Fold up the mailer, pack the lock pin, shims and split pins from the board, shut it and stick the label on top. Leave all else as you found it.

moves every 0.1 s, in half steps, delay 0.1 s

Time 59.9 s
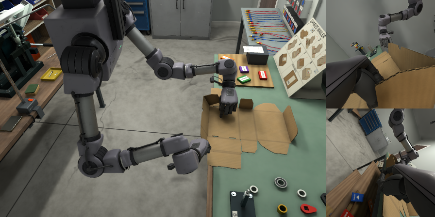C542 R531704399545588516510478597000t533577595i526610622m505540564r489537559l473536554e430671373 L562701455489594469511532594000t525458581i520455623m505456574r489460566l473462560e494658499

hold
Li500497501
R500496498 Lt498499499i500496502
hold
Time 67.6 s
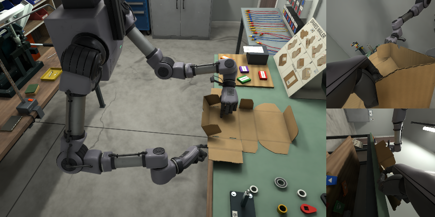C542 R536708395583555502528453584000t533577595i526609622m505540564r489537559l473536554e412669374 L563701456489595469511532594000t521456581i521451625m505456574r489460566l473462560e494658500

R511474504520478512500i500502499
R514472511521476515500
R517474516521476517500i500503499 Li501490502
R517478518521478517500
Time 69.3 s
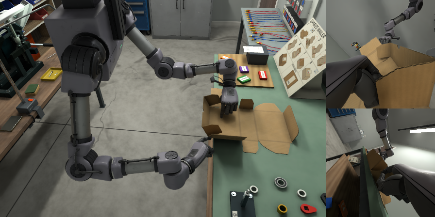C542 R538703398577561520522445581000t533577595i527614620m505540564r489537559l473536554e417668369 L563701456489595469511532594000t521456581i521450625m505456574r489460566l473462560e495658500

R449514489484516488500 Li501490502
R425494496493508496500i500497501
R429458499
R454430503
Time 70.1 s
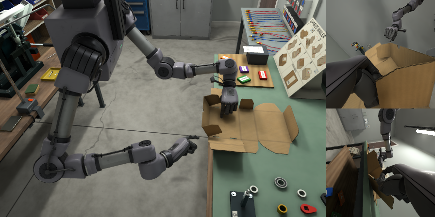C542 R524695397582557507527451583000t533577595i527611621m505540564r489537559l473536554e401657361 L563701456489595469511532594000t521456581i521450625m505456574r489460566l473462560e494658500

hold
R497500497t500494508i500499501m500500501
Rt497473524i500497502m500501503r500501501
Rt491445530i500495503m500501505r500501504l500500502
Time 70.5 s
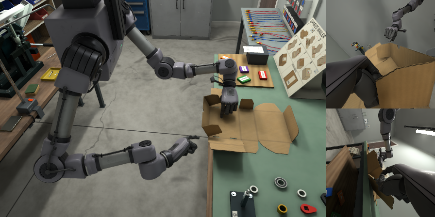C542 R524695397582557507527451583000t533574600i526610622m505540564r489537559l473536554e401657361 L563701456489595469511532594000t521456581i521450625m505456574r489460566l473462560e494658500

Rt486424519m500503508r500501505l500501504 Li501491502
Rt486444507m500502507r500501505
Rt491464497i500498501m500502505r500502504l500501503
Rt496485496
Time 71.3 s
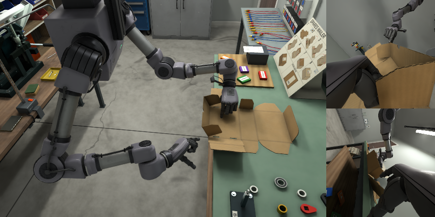C542 R524695397582557508527451583069t515490623i526604625m505544574r489540566l473537559e401657361 L563701456490595469511532594000t521456581i521450625m505456574r489460566l473462560e494658500

R563452483498492528500t500512501i499491501 Li501491502
R574456481497494532500i499491500
R583460487497496532500i499490497
R588464490497496532500t500501496i499490492 Li501491502
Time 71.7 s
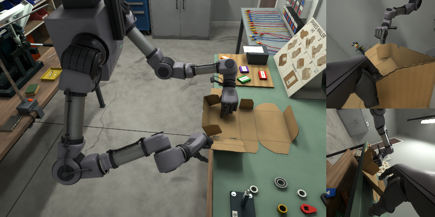C542 R537686394568572511532458585049t515504626i525592626m505544574r489540566l473537559e414662362 L563701456490595469511532594000t521456581i521450625m505456574r489460566l473462560e494658500

R588470492498494530500t500505492i499491488 Li501491502
R587472494498494530500t500508488i500491487
R588476498498494530500t500509486i500496493
R590480501498494530500t500503493i500497496 Li501491502
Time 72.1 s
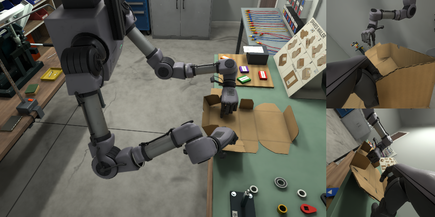C542 R555681393551585512536466587034t515512615i524578611m505544574r489540566l473537559e443669370 L563701456490595469511532594000t521456581i521450625m505456574r489460566l473462560e494658500

R591490503497492532500t500504496 Li501491502
R587502506497492532500t500502501i500497499m500500499r500500499 Li501491502
R581522515497494532500t500500499i500500501m500499500r500500499 Li501491502
R571542521498494530500t500499500i500499500m500500501r500499500 Li501491502
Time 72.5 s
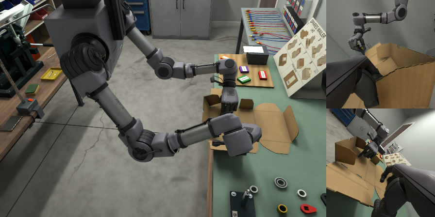C542 R573680394529595514538475589028t516516610i524575609m505544574r489540566l473537559e474663382 L563701456489595469511532594000t521456581i521450625m505456574r489460566l473462560e494658500

R556564526496494528500t500500498i500501500m500500501r500500501 Li501491502
R542576525497496522500t500501499 Li501491502
R526580524498498518500
R517572518497498512500t500501500
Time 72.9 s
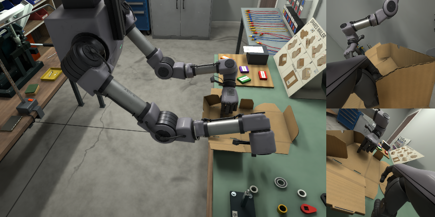C542 R584695401509599514538484591029t516516608i524576610m505543575r489540567l473537559e496648393 L563701456490595469511532594000t521456581i521450625m505456574r489460566l473462560e494658500

R508548510496498507500
R502522502
hold
hold
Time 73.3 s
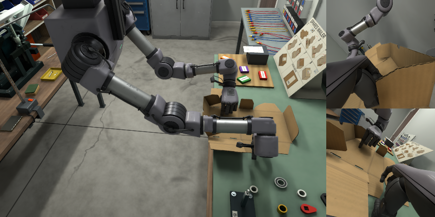C542 R585701403505599512537486592028t516517608i524576610m505543575r489540567l473537559e501643395 L563701456489595469511532594000t521456581i521450625m505456574r489460566l473462560e494658500

hold
hold
R497502497
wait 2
R497500495
hold
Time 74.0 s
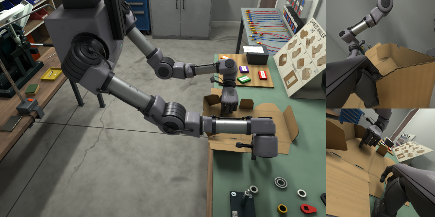C542 R585701403506599512538487592028t516517608i524576610m505543575r489540567l473537559e500643395 L563701456489595469511532594000t521456581i521450625m505456574r489460566l473462560e494658500

hold
R501514504502498500500 Li501491502
R506524509
R505520513
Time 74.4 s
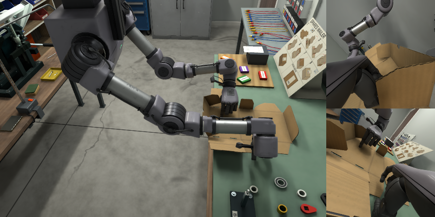C542 R585702403506599513537486592028t516517608i524576610m505543575r489540567l473537559e501642394 L563701456490595469511532594000t521456581i521450625m505456574r489460566l473462560e494658500

R502508511
R500502510
R499502512
Li501491502
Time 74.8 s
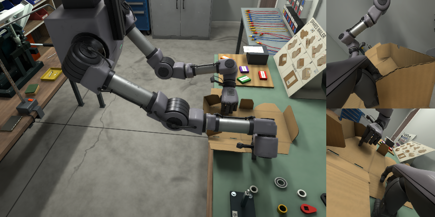C542 R587704405505599513537486592028t516517608i524576610m505543575r489540567l473537559e503639396 L563701456489595469511532594000t521456581i521450625m505456574r489460566l473462560e494658500

R497500503 Li501491502
R497490503 Li501491502
R497478505
R498470508502500498500
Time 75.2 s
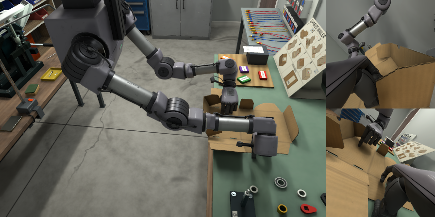C542 R587704406505599513537486592030t515515609i524576610m505543575r489540567l473537559e503640397 L563701456489595469511532594000t521456581i521451625m505456574r489460566l473462560e494658500

R499470512504500499500t501503499
R501470516506500499500
R501468523507500497500 Li501490502
R503466535511500496500t501504499
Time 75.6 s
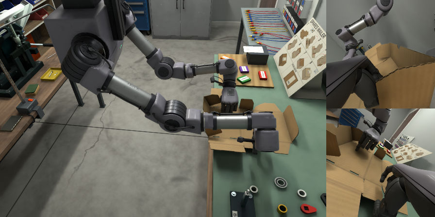C542 R587697408506599515537484592030t515515609i524576610m505543575r489540567l473537559e501643397 L563701455489595469511532594000t521456581i521451625m505456574r489460566l473462560e494658500

R504466550513498497500 Li501489502
R505478562515498497500t501505499
R506494569515500495500 Li501488503
R503514570515500495500
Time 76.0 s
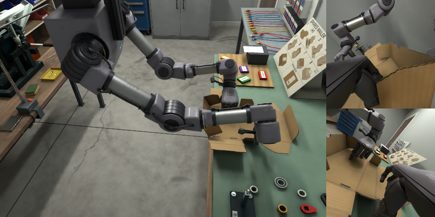C542 R589689415509597521536477590028t516517608i524576610m505543575r489540567l473537559e501644399 L563701455489595469511532594000t521456581i520452625m505456574r489460566l473462560e494658500

R502530566515500495500t499500501 Li501488503
R502538558517500496500t498495502 Li501489502
R506530550516500493500t499497502 Li501490502
R505538542t499497501
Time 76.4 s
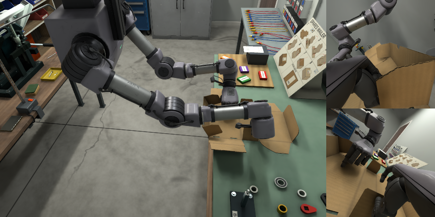C542 R591692430512594532535466587025t516520607i524576610m505543575r489540567l473537559e501645404 L563701456490595469511532594000t521456581i521449626m505456574r489460566l473462560e495658500

R503544535 Li501490502
R501532516t500498500
R497514503 Li501491502
hold
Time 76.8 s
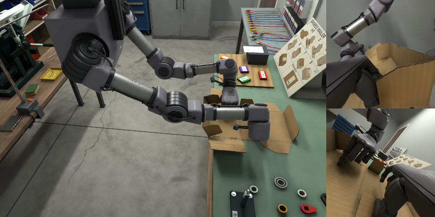C542 R592699437514593535534462586028t515517608i524576610m505543575r489540567l473537559e503641407 L563701456490595469511532594000t521456581i521450626m505456574r489460566l473462560e495658500

hold
hold
Li501491502
hold
Rt501500500
hold
hold
Rt500501500 Li501491502
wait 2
Rt500501500
R497498495t500504500i500498500 Li501491502
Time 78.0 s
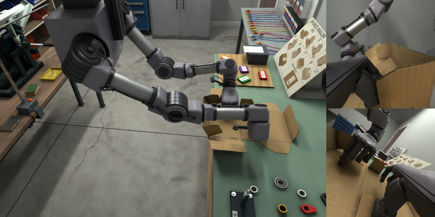C542 R592699437514593535534462586028t516517608i524576610m505543575r489540567l473537559e503641407 L563701456490595469511532594000t521456581i521450625m505456574r489460566l473462560e495658500

R494476478498500502500t500506500i500495500
R490456459496500501500
R488460450486500499500t500503500i500495500
R487482454477498495500i500495500 Li501492502
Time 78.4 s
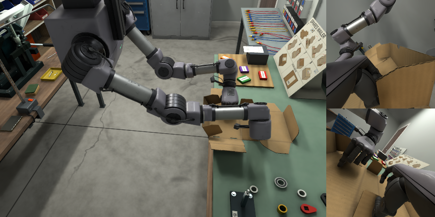C542 R591694433514593534534464587021t516522608i523572610m505543575r489540567l473537559e501644406 L563701456490595469511532594000t521456581i521450625m505456574r489460566l473462560e495658500

R488496461471496494500t500501500i500495500
R487506465467494491500t500502500i500495500
R489508465465494491500t500503500i500495500
R488508469467494491500i500495500
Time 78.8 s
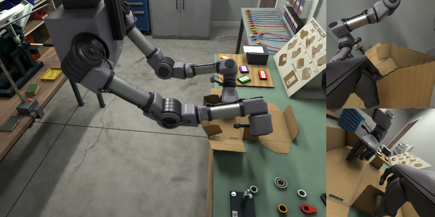C542 R590692424518597516531479593016t516524608i523566610m505543575r489540567l473537559e498648406 L563701456490595469511532594000t521456581i521450625m505456574r489460566l473462560e495658500

R493506476479496493500t499503500i499495500
R493504484t499503500i499495500
R497502487t500503500i500495500
R497502487t500504500i499495500
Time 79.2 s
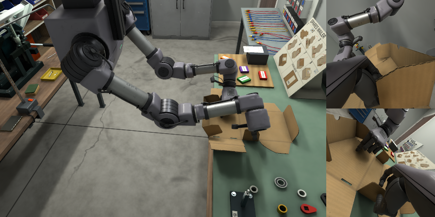C542 R589693419522597501527492596009t515528608i522559610m505543575r489540567l473537559e496651408 L563701456490595469511532594000t521456581i521450625m505456574r489460566l473462560e495658500

R496502489t500504500i499495500
R494500489t500504500i500495500
Rt500504500i499495500
Rt500504500
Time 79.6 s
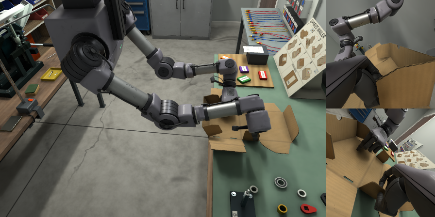C542 R588693417522597501527492596001t515532609i521553610m505543575r489540567l473537559e496651407 L563701456490595469511532594000t521456581i521450625m505456574r489460566l473462560e494658500

Rt500505500
Rt501503499i500497498m500500499r500500499
Rt501509495i499490493m500500497r500500497l500500498
Rt503515491i499484488
Rt503517490i499483487m500500497r500500497l500500497
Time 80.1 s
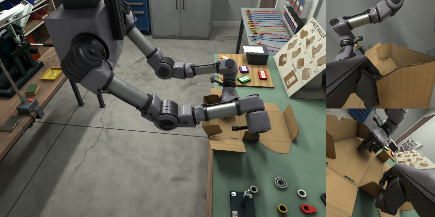C542 R588693416522597501527492596000t515536608i521550610m505543574r489540565l473537559e495651407 L563701456490595469511532594000t521456581i521450625m505456574r489460566l473462560e495658500

R491494502498500498500t503518490i499482486m500500497r500500497
R482488506497498495500m500500497r500500497l500500498
R476486507497498493500m500500497r500500497l500500498
R474488505497498493500m500500497r500500497l500500498
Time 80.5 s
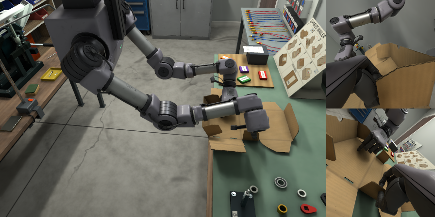C542 R587692417524597501527492596000t515537608i521549610m505543569r489540561l473537556e494653408 L563701456490595469511532594000t521456581i521450625m505456574r489460566l473462560e494658500

R473488502497500493500
R471490504497500493500t504518489m500500497r500501498l500501498
R464492507497500493500 Li501493501
R456494507498498491500
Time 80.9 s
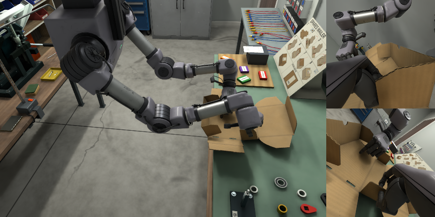C542 R583690418529596499527493596000t514537608i521549611m505544566r488540558l473538553e488658410 L563701455489595469511532594000t521456581i521449626m505456574r489460566l473462560e494658500

R451500508498498491500i499482484m500501498r500501498l500501499
R449506510498498491500
R449516510496498491500
R451524510496498491500i499481483m500501499r500501500l500501499
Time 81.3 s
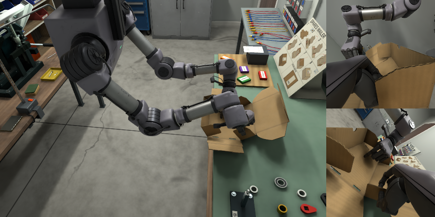C542 R574689419538593497526493596000t513537608i521550611m505544563r488542556l472539552e476666414 L563701455489595469511532594000t521456581i521450626m505456574r489460566l473462560e494658500

R453530510496498491500
R457536509497498493500
R472534506499498496500 Li501494501
R487528503
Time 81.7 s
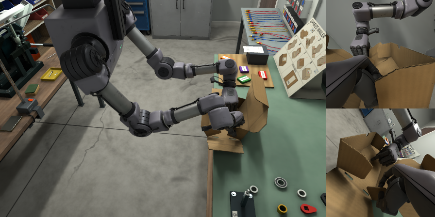C542 R567693420544590495526493596000t514537607i521549611m505545563r488543556l472540551e467670417 L563701455489595469511532594000t521456581i521450626m505456574r489460566l473462560e494658500

R495520503
Rt505518492i499482485
hold
hold
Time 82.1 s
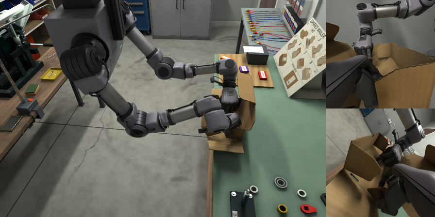C542 R565695421545589495526493596000t515536607i521549610m505545562r488543556l472540551e465671417 L563701455489595469511532594000t521456581i521450625m505456574r489460566l473462560e494658500

L494492501
L494460501
L494418501
L494394507i500502499
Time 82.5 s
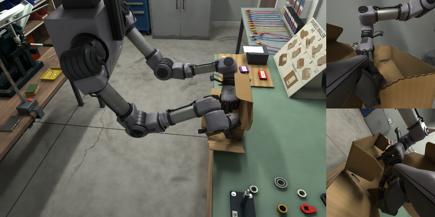C542 R565695421545589495526493596000t515536607i521549610m505545562r488543556l472540551e465672417 L562696455489595470511531594000t521456581i521448626m505456574r489460566l473462560e494659499

L495402525i500504499
L495422550i500503499
L499444582
L502462597
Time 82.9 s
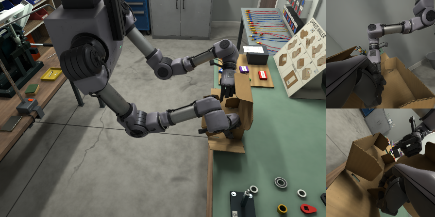C542 R565695421545589495525493596000t515536608i521549610m505545562r488543556l472540551e465671417 L561677462490595470511531594000t521456581i520453624m505456574r489460566l473462560e494659501

L501482572
hold
R500508498
hold
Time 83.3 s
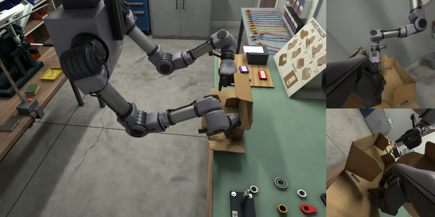C542 R565695421545589495525493596000t515536608i521549610m505545562r488543556l472540551e465671417 L561674473490595470511531594000t521456581i520453624m505456574r489460566l473462560e496660512

hold
hold
Ri499482484 L502500500
L503498503
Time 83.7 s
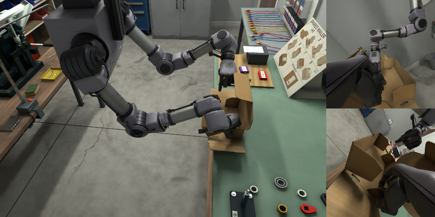C542 R565695421545589495525493596000t515537608i521549610m505545562r488543556l472540551e465671417 L561674473489595470511531594000t521456581i520453624m505456574r489460566l473462560e496659512

hold
L502500502
hold
hold
Lt500500501i500498501
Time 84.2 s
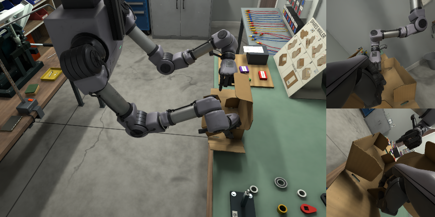C542 R565695421545589495525493596000t515536608i521549610m505545562r488543556l472540551e465671417 L562674473489595470511531594000t521456581i520453625m505456574r489460566l473462560e496659512

Lt499500513i501487504
Lt497514535i503467505
Lt495541541i504456501
Lt496552526i504459497
Lt498538508i503473495
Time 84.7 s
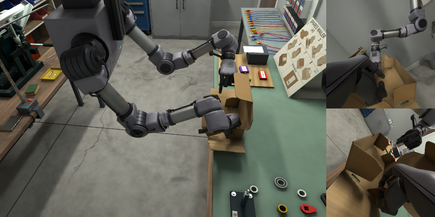C542 R565695421545589495525493596000t515537608i521549610m505545562r488543556l472540551e465671417 L562674473489595470511531594031t517482623i524415629m505456574r489460566l473462560e496659512

Lt499519498
Lt499507498
hold
Lt500495501i500501500
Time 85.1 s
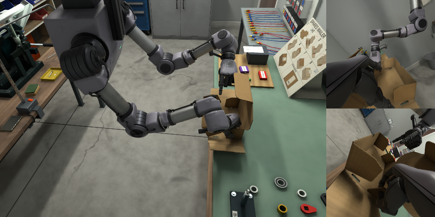C542 R565695421545589495525493596000t515537608i521549610m505545562r488543556l472540551e465671417 L562674473489595470511531594068t515511623i526398626m505456574r489460566l473462560e496659512

L498504502500500498500t500491501i500504500
L496506501501500494500t500488501i499506500
L492506500502500492500t500489499i500506499
L492504500502500492500t500489493
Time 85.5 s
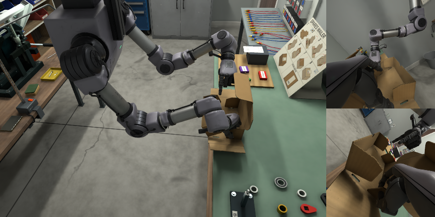C542 R565695421545589495525493596000t515536608i521549610m505545562r488543556l472540551e465671417 L561674474491595470511530595057t515502624i525405627m505456574r489460566l473462560e495660512

L494506501502498492500t500490488i499505496
L494506501500498492500t500490486i499507492
L494506501500500492500t500491491i499509489
L491508502501500494500t500496495i499509487
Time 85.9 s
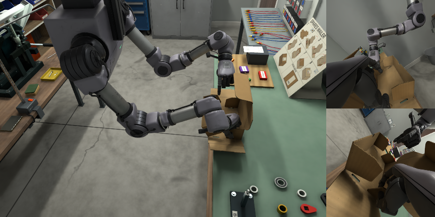C542 R565695421545589495525493596000t515537608i521549610m505545562r488543556l472540551e465671417 L560675474498596471513529595034t515486611i524416620m505456574r489460566l473462560e492663511

L493506503501500494500t500497499i499509492
L494506501502500492500i500504496
Ri499482483 L494506501502500492500t500498500i500499500
L492506500502500492500i500501500
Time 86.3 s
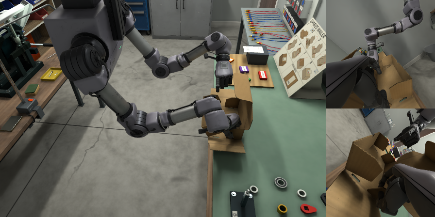C542 R565695421545589495525493596000t515536608i521549610m505545562r488543556l472540551e465671417 L559677474503596472514528595026t515481609i523425610m505456574r489460566l473462560e489664510

L494506501500500492500
L494506501500500492500
L494508501501498494500
L494506501501498494500
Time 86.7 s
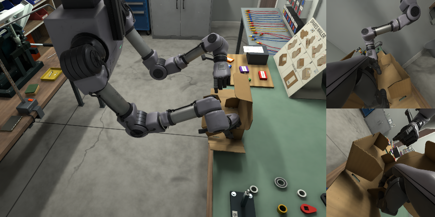C542 R565695421545589495525493596000t515536608i521549610m505545562r488543556l472540551e465671417 L558678474507596472515527595024t516480608i523426610m505456574r489460566l473462560e487666510

L494504501501500496500
hold
hold
hold
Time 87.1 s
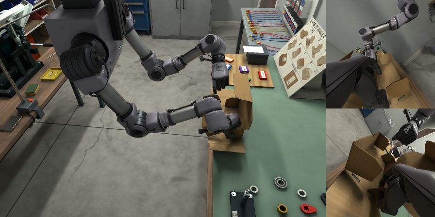C542 R565695421545589495525493596000t515536608i521549610m505545562r488543556l472540551e465671417 L557679474510596473516526595024t516480608i523426610m505456574r489460566l473462560e485667509

L500512500500500498500t500497500i500504499
L498526500t500496500i500505499
L498534500498500498500t500496500i500505500
L498532502498500498500t500497500i500505500
L498530502499502496500i500505500
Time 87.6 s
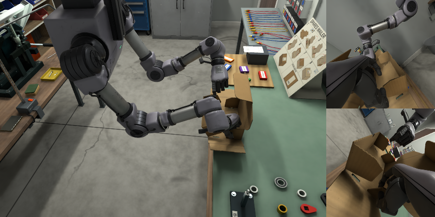C542 R565695421545589495525493596000t515536608i521549610m505545562r488543556l472540551e465671417 L557683474511595472516526595018t516477608i523431609m505456574r489460566l473462560e483668509

L496530501t500498500i500505500
L498520500t500498500i500505500
Lt500497500i500505500
Lt500497500i500505500
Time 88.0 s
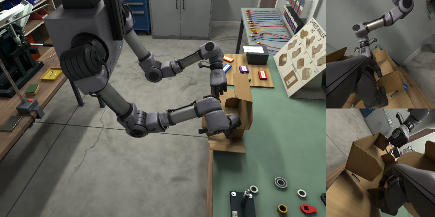C542 R565696421545589495525493596000t515536608i521549610m505545562r488543556l472540551e465671417 L556688474513595472517526595012t516474608i522437609m505456574r489460566l473462560e481669510

Lt500496500i500505500
Lt500496500i500505500
Lt500496500i500505500
Lt500496500i500505500
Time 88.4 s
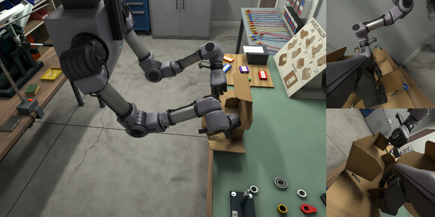C542 R565695421545589495525493596000t515536608i521549610m505545562r488543556l472540551e465671417 L556688474513595472517526595004t516469609i522444610m505456574r489460566l473462560e481669510

Lt500496500i500505500
Lt500496500
Lt500495500
Lt500499499i500502499
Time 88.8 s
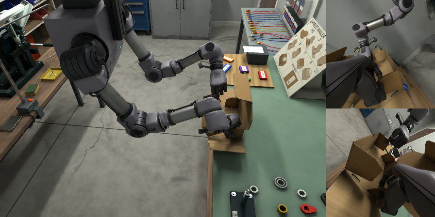C542 R565695421545589495525493596000t515536608i521549610m505545562r488543556l472540551e465671417 L556688474513595472517526595000t516465609i521449610m505456574r489460566l473462560e481669510

Lt500497498i499505497m500500498r500500498l500500498
Lt501495496i500507495m500500497r500500497
Lt501494496m500500497r500500497l500500497
Lt501492497i500507496m500500497r500500497
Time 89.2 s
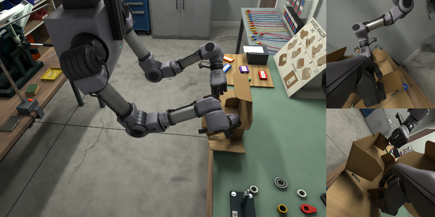C542 R565695421545589495525493596000t515536608i521549610m505545562r488543556l472540551e465671417 L556688474513595472517526595000t516465609i521450610m505456572r489460564l473462558e481669510

Rt505517492i499481482 Lm500500497r500500497l500500498
Lm500500497r500500497l500500498
L508504500502500509500t501493497m500500497r500500497l500500498
L516508499503500517500
